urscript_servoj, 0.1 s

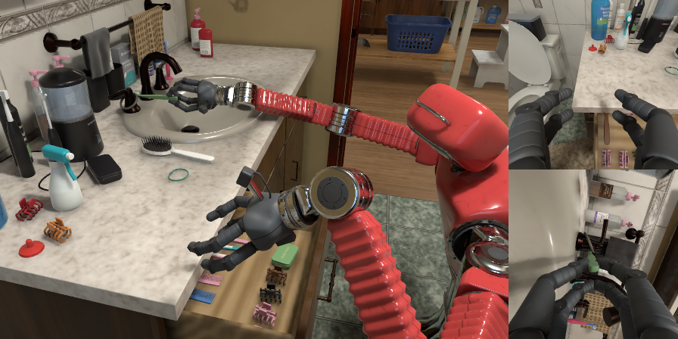R joints 119 25 -68 53 27 -30 33, 1007 -246 903, 100 6 -4, 3 23 97, 6, tips 18 -11 146, 18 11 146, -18 5 145, -18 -4 145. L joints 118 74 -40 114 -106 88 -56, 628 420 937, 85 0 -53, 0 -100 0, 62, tips 18 39 147, 18 -39 147, -18 -39 147, -18 39 147. Torso joints 51. Camera 413 917 1392, 23 -82 -52, -96 -27 -1
servoj([2.0829, 0.4445, -1.1819, 0.9285, 0.4745, -0.5178, 0.5791]) # right
rq_move(243) # right
set_thumb([0.018, -0.011, 0.146]) # right
set_index([0.018, 0.011, 0.146]) # right
set_middle([-0.018, 0.005, 0.145]) # right
set_ring([-0.018, -0.004, 0.145]) # right
servoj([2.0615, 1.2961, -0.7016, 1.9983, -1.8421, 1.5422, -0.9795]) # left
rq_move(130) # left
set_thumb([0.018, 0.039, 0.147]) # left
set_index([0.018, -0.039, 0.147]) # left
set_middle([-0.018, -0.039, 0.147]) # left
set_ring([-0.018, 0.039, 0.147]) # left
set_torso([0.051])

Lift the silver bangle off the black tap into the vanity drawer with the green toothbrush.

servoj([2.0875, 0.4352, -1.1786, 0.9136, 0.4711, -0.5102, 0.5784]) # right
rq_move(255) # right
set_thumb([0.018, 0.018, 0.129]) # right
set_index([0.020, -0.034, 0.109]) # right
set_middle([-0.018, -0.033, 0.115]) # right
set_ring([-0.018, 0.035, 0.114]) # right
rq_move(128) # left
